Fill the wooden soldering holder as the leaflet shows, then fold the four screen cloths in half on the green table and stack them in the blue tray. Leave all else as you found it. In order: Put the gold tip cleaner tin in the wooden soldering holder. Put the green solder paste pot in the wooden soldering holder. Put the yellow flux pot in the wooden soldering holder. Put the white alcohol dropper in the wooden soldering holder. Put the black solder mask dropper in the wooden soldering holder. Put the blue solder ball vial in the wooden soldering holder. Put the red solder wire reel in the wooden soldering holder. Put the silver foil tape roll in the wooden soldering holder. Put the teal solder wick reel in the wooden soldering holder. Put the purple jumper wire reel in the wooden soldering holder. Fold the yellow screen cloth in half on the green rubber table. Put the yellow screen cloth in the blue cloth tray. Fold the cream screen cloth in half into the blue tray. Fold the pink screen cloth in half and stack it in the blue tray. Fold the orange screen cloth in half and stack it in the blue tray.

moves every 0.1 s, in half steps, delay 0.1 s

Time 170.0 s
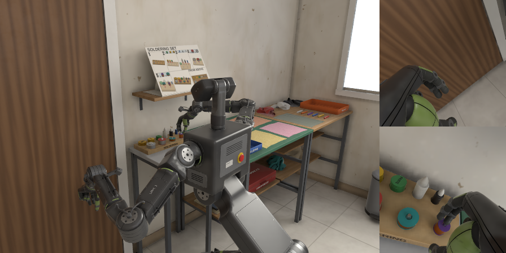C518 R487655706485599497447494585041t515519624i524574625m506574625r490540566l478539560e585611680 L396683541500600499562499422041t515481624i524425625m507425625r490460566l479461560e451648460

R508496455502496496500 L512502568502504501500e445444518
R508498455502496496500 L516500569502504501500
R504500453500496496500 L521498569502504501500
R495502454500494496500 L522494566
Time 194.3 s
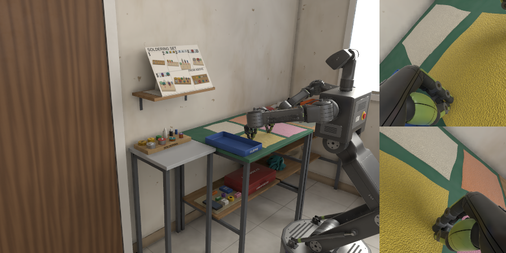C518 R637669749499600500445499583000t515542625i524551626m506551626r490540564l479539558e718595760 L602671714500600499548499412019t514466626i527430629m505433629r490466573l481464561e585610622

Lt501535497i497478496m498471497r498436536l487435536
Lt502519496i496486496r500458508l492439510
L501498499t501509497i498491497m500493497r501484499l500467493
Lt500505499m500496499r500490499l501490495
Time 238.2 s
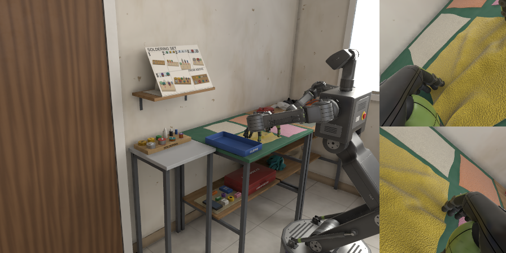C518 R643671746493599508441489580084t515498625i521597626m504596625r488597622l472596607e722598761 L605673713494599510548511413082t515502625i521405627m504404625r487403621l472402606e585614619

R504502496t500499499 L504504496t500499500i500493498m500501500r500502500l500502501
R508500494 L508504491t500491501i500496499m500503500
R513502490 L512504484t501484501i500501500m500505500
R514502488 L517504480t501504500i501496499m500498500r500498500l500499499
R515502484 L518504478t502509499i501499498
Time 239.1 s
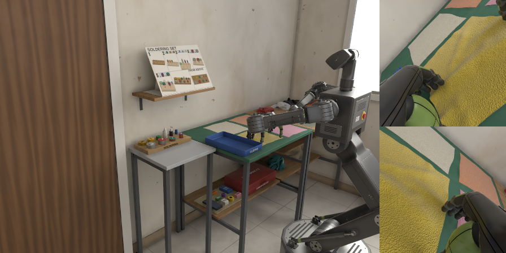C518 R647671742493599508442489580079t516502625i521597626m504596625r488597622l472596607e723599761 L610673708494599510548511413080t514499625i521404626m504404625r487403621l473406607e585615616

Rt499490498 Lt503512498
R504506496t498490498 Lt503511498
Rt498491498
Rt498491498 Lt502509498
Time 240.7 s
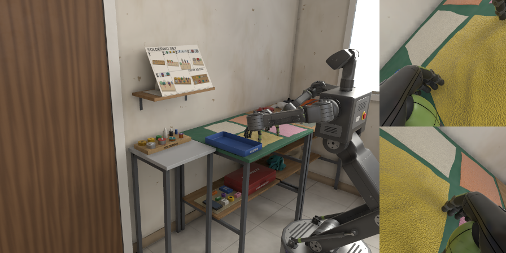C518 R638670748498600503444496583084t515497624i521597626m504596625r488597622l472596607e718597760 L603672715499600502548502412085t516504625i521404626m504404625r487403621l473406607e586612622

R479508516496502499500 L481508520
R492508509 L493506510
R497504503 L499504501
R500500500
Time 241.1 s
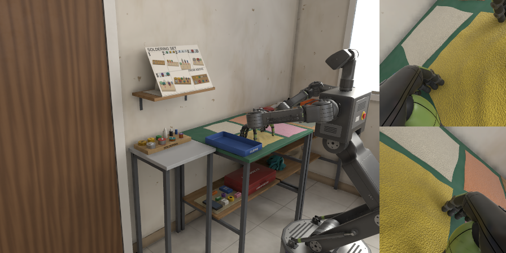C518 R635672751499600501444498583084t515497624i521597626m504596625r488597622l472596607e716598759 L600674718500600501548501412085t516503625i521404626m504404625r487403621l473406607e586612624

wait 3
L501500499
R501502499 L501502499
R501504499 L501504499t499499500
R501508499 L501508499
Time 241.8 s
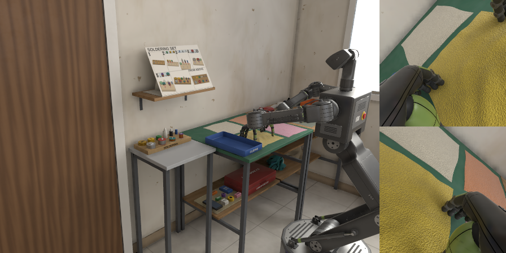C518 R635672751499600502444498583085t515497624i521597626m504596625r488597622l472596607e716598759 L600674718500600501548501412085t516504625i521404626m504404625r487403621l473406607e586612624

L501508499
L501508499499500501500
Lt500498500
hold
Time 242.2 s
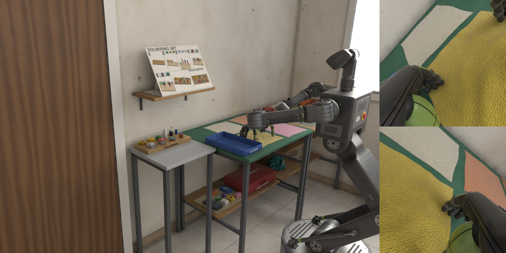C518 R634672751499600502445498583085t515497624i521597626m504596625r488597622l472596607e716599759 L600675718500600501548501412085t515504624i521404626m504404625r487403621l473406607e586612625

R503508497
hold
L500508497t500497501
Rt501501501
Lt500496501
hold
Rt501501500
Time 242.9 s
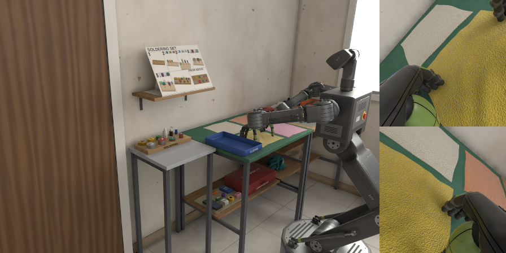C518 R635672751499600501445498583084t515497625i521597626m504596625r488597622l472596607e716599759 L600674718500600500548500412085t515504624i521404626m504404625r487403621l473406607e586612625

Rt501503500i500498500m500498500r500494500l500497501 Lt500493500i500504499m500505500r500505500l500505502
Rt501515501i500492501m500495500 Lt500487500i500511500m500512500r500513500l500511502
Rt501531500i500484501m500490500r500495500l500498501 L501508499500500500500i500512500r500513500l500505501
Rt502541497i500481500m500487500r500497500 Lt500499500i500506500m500512500r500506500l500504500
R501508501t503539496i500484500m500489500r500497500l499500500 Lt500502501i500505500m500499500r500505500l500502500
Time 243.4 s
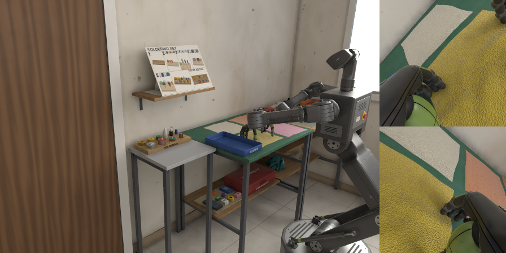C518 R635672750499600501444499583063t514508626i521583626m504587625r488591622l473591608e716598759 L600674718500600501548501412071t515500624i521415625m504412625r488416621l473414609e586612625

R500508506t504536493i500486498m500491499r500494500l500495501 L501510499t500499501i500501500m500500501r500503500
R500508508503500500500t504533489i500482495m500483498r500484500l500485501 Lt500483500i500506500m500503500
Rt501512495i500485496m500483498r500480500l500481500 Lt502468497i500512499m500508499
Rt499495502i500492499m500489500r500483500l500485499 L501510496500500500500t503456494i499518498m500511499
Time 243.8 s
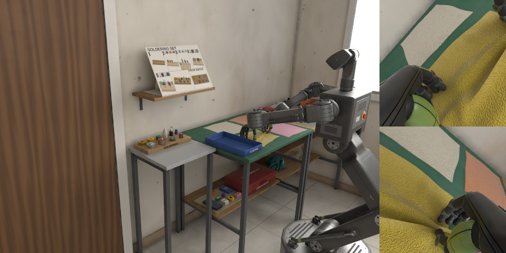C518 R634673751499600502444498583005t518547617i521563623m504570623r488575622l472576610e716599759 L600674719500600500548500412063t514495624i521421625m504414625r488419621l473417609e586612625

Rt498488506i500500502r500489500l500490499 L501508496t503458492i499517497m500512499r500503500l500503500
R501504499t498489505i500503502m500497501r500493500l500494500 Lt503465491i500515497m500512499r500509500l500509500
R501506499t499493503m500496501r500495500l500495500 L500504500t501490497m500512499r500514500l500514500
Rt499493502i500502501r500496500l500496500 Lt499507503i500503500m500509500r500513500l500513500
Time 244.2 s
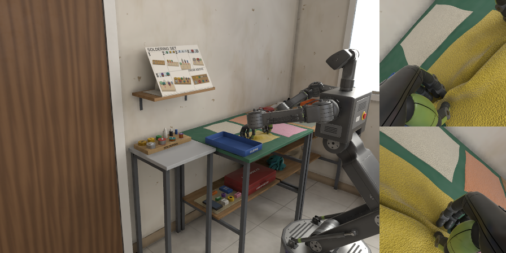C518 R634673751499600502444498583011t516538622i521562624m504566624r488563622l472565609e716599759 L600675719500600500548500412007t517455617i521440622m504427624r488428621l472426610e586612625

R504508496499500499500t499493502l500497500 Lt499511505i500500502r500509500l500509500
Rt499493502m500498500r500498500l500498500 Lt499511504m500504501r500506500l500505500
R506508494t499493502 Lt499508503i500498502r500504500l500504500
Rt499492502l500499500 Lt499520502i500478501m500491501r500486500l499484500
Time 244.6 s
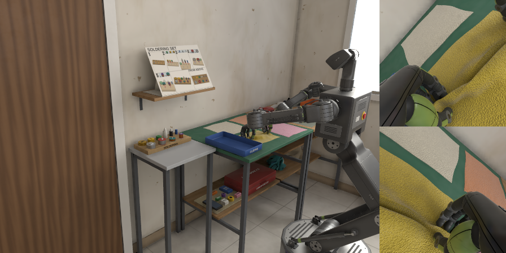C518 R634672751499600502444498583012t516537622i521563625m504565625r488560622l472562609e716599759 L600675719500600501548501412017t516467623i521440624m504430625r488438622l472436610e586612625

Lt499521501i500473500m500487500
Lt500521501i501474499m500485500l500485499
Lt500518501i501484499m500490500r500493500l501495499
Ri500502500 Lt500516501i500501501
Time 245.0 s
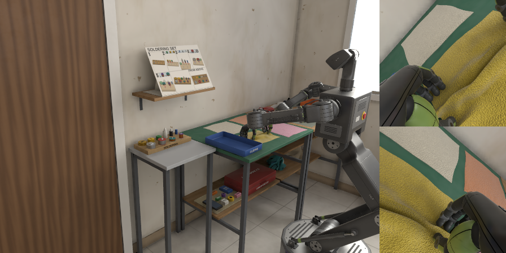C518 R634672751499600502444498583013t516536622i521563625m504565625r488560622l472561609e716598759 L600674719500600501548501412054t515482624i521411624m504416625r487422622l472418609e586612625

Rt499492502 Lt500515500i500508501m500500501
Ri500502501 Li500509501m500504501
Lm500505500
Lm500506500
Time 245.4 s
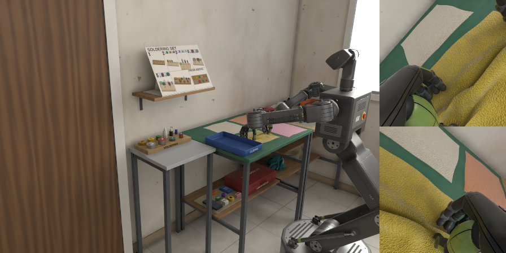C518 R634672751499600502444498583014t516536622i521564625m504565625r488560622l472561609e716598759 L600674719500600501548501412062t515494624i521419625m504415626r487419622l472418609e586612625

Lt500502501m500507500
Rr500499500 Lt500501501
Lt500500501m500506499
Lt501499500
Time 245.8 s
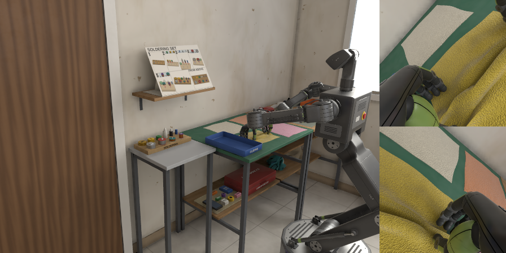C518 R634672751499600502444498583014t516535622i521564625m504565625r488559622l472561609e716598759 L600674719500600501548500412058t515493625i521419626m504420625r487419622l472418609e586612625

Lt501498500
Lt501498500m500499500
Lt501497500m500497501
Lt501496500
L501506499496500502500t501495500
L503506500492500506500t501494500i499502500
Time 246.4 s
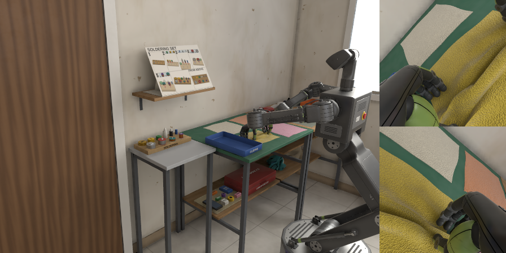C518 R634672751499600502444498583015t516535622i521564625m504565625r488559622l472561609e716599759 L600674718500600499548499412055t515490624i521418626m504421625r487419622l472418609e586612625

L503506500492500506500m500498500
Lt500498500
Lt499500500m500498500
R501498499500500500500 L501498499500500500500i500501500m500499500
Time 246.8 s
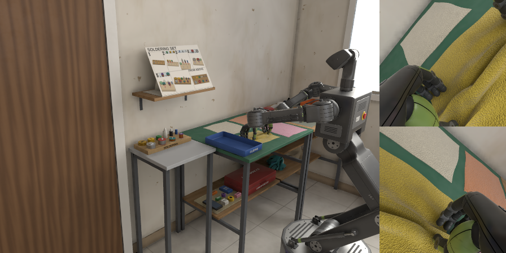C518 R634672751499600502444498583015t516535622i521564625m504565625r488559622l472561609e716599759 L600674719498600497548498412051t515486624i521420625m504419625r487419622l472418609e587611627

Lm500501500
Rl500499500 Lt500501500m500501500
hold
hold
R501500499t500500501i500498499m500499500 Lt500495500i500505500m500505500r500505500l500505500
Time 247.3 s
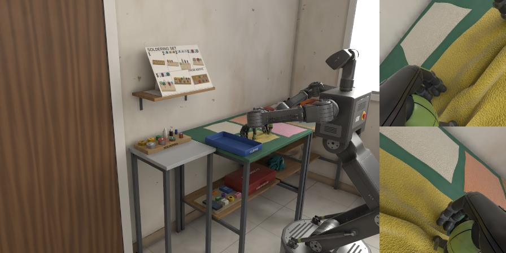C518 R634672751499600502444498583017t515532623i521565625m504563625r488559622l472560609e716598759 L600674719498600497548498412052t515487624i521420625m504420625r487419622l472418609e587611627

R501502499t500504500i500496499m500498500
Rt501507499i500495499m500497500 Lt500495500i500505500m500505500r500505500l500505500
Rt501507498i500495499m500497499r500499500l500499500 L501500499t500496500i500505500m500505500r500505500l500505500
Rt501507498m500497499r500498500 L500502500t500496500i500505500m500505500r500505500l500505500
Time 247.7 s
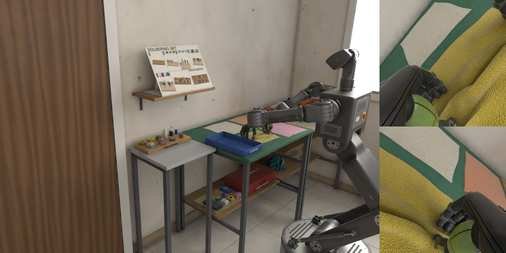C518 R634672751499600502444498583008t515536623i521559624m504560625r488558622l472560609e716598759 L600674719498600497548498412040t515481625i521425626m504426625r487426622l472424609e587611627

Ri500497500l500498500 L500504500t500496500i500506500m500505500r500505500l500505500
R500502500 Lt500496500i500506500m500505500r500505500l500505500
R500502500m500499500r500499500 L503506497t500495500i500506500m500505500r500505500l500505500
Rt500503499m500498500r500498500l501499500 Lt500495500i500507499m500505500r500505500l501505500
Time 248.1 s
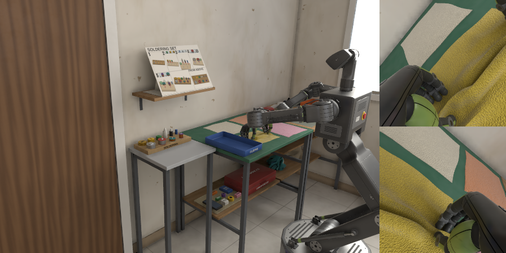C518 R634672751499600502444498583004t516539622i521557624m504559624r488557622l472558609e716599759 L600674719497600497548499412031t515476625i521427626m504433625r487433622l472431609e587612627

Ri500499499 Lt500495500i500502499m500505500r500505500l501505500
Rt500504499i500498499l500499500 Lt500495500m500505500r500505500l500505500
R501502501 Lt500495500m500505500r500506500l500505500
Ri500499500 Lt500495500i501501500m500505500r500506500l500505500
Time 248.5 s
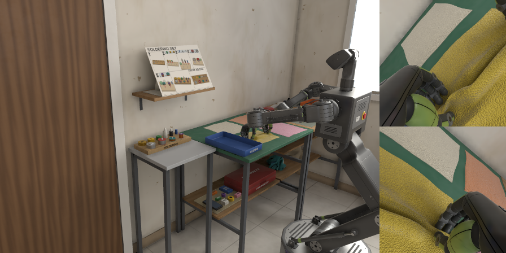C518 R634672751499600502444498583002t515539622i521556624m504557624r488555622l472557609e716599759 L600674719497600497548499412022t515470625i520427625m504440625r487440622l472438609e587612627

Lt500494500i501500500m500505500r500506500l500505500
R500504503l500499500 Lt500493499m500505500r500506500l500505500
Rm501499500 Lt500492499i500501500m500505500r500506500l500505500
Rr500499500 L501506499t500492499i500501500m500505500r500506500l500505500
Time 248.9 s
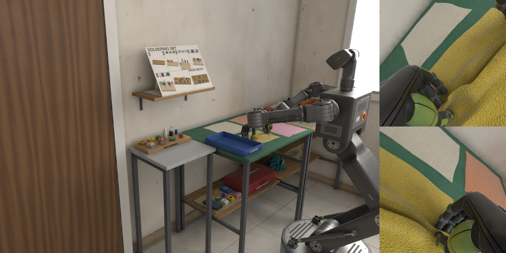C518 R634672751499600502444498583002t515539622i521556624m504557624r488555622l472556609e716599759 L600674719498600497548499412015t515465625i521426625m504445626r487447622l472444609e587612627

R501502501 Lm500506500r500506500l500505500
Ri500499500 Lt500495500m500507499l500505500
Lt500495500m500501499
Lt499494500
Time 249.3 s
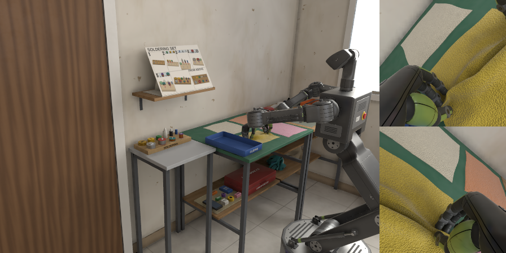C518 R634672751499600502444498583002t515539622i521555624m505557624r488554622l472556609e716599759 L600674719497600497548499412009t516461625i521427625m504447627r487453622l472450609e587612628

Rm500498500 Lt499493499
Lt500493499
L500504497t500494498i500503500m500504499r500491500l501491500
Rt501504499 Lt501490496i500506499m500505498
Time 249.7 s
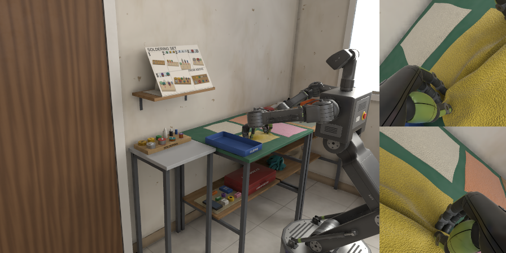C518 R634672751499600502444498583002t515539622i521555624m504557625r488554622l472556609e716599759 L600674719498600497548498412007t515458625i521426626m504445626r487451622l472448609e587611627

Lt501488495i500507499m500506498
Li500505499l500498500
Rl500499500 L500506497
Rt500505499i500498499
hold
Ri500499500r500499500
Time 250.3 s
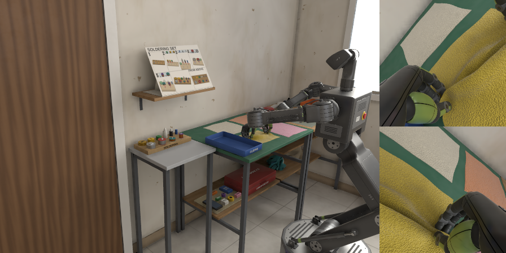C518 R634672751499600502444498583001t515540622i521555624m504557625r488553622l472555609e716599759 L600674719498600497548498412000t517454624i521433625m503446626r487444622l473442609e587612628

Ri500499500 L500504497
Ri500498500m500498499
Rm500497499 L500506497
hold
Rr500499500l501499500
Rt501506498i500498499
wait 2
Rt501508498i500497499m500497499 Lt500489495i500502499m501507497
Rt501513495i499494498m500495498 Lt500483493i500505499m501508497
Rt502514495i499493498 Lt501483492i500505499m501509496
Rt502514495 L500504497
R501498501i500493497m500495498 L501498496
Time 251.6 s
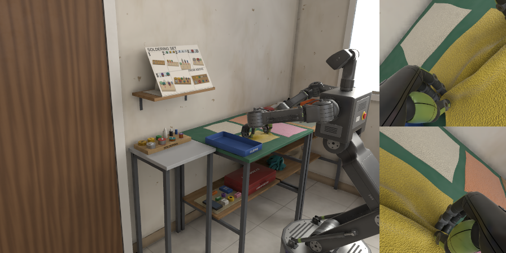C518 R634672751499600502444498583000t515540623i520554624m504556625r488552622l473554609e716599759 L600674719498600497548498412000t518449622i521434624m503447626r487444622l473442609e587612628

R501492501t502515494m500494498r500499500l500499500 L501492496
R500484500i500492497 L501484499
R500476497 L503476500t499489495
R500472497 L504474498
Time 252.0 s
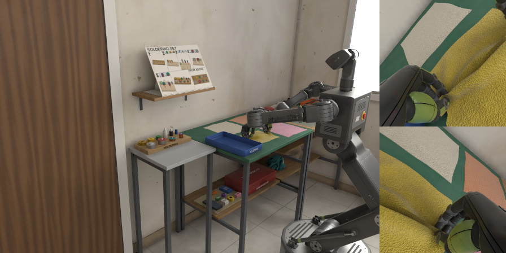C518 R634671751499600502444498583000t515541623i521555625m504555625r488551622l473553609e716597759 L600672719498600496548498412000t519448621i521433624m503449625r487444622l473442609e586610627

R501472499 L501472499
R500474500 L501474499
R500474500 L503474500
R500474500 L503476500
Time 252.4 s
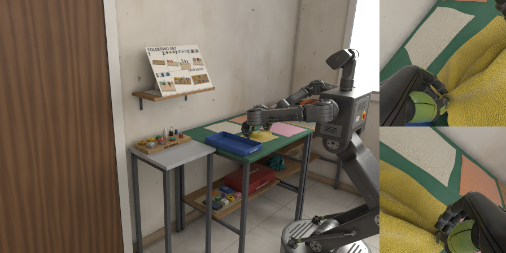C518 R634665751499600502444498583000t516541623i521555625m504555625r488551622l473553609e717594759 L600667719498600496548498412000t519447621i521433625m503449625r487444622l473442609e586608627

R500476497 L500474500
R500476497 L501474499
R500474497 L503476500
R501480499 L503480500
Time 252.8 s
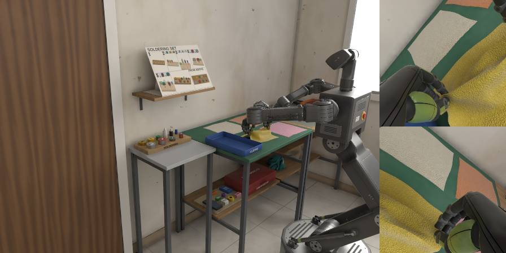C518 R634659751499600502444498583000t516541623i521555625m504555625r488551622l473553609e717592759 L600662719498600496548498412000t519447621i521433625m503449625r487444622l473442609e586606627

R501486499i499491497 L503486500
L501492499
Rr500499500l500499500
Rt501515494 L501498499
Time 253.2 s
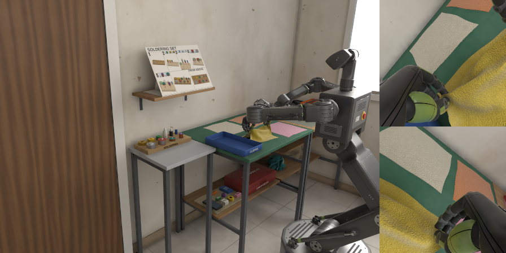C518 R634658751499600502444498583000t516541623i520555625m504554625r488551622l473553609e717591759 L600660719498600496548498412000t519447621i521433625m503449625r487444622l473442609e586605627

Rm500495498
hold
Ri500490496
hold
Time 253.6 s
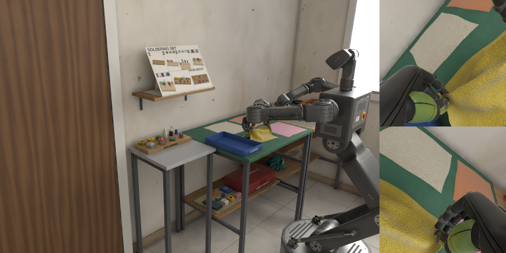C518 R634658751499600502444498583000t516542622i521555625m503554625r488550622l473552609e717591759 L600660719498600496548498412000t519447621i521433625m503449625r487444622l473442609e586605627

L501500499
R504504498 L500504500
R506512497 L499510501501500499500
R506518497 L496518502
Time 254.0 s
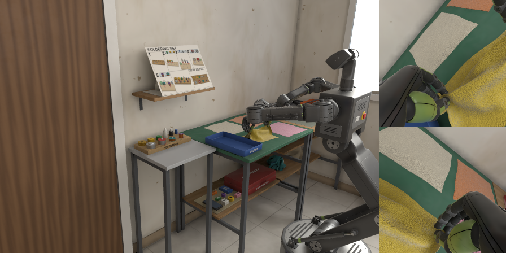C518 R634659751499600502444498583000t516542622i521555625m503553624r488550622l473552609e717591759 L600661720498600497548498412000t519447621i521433625m503449625r487444622l473442609e586606627

R506522497499500499500 L493522502503500500500e500506497
R507524496 L493522504504500498500
R507524496 L493522504
R507524496 L494524503501498499500
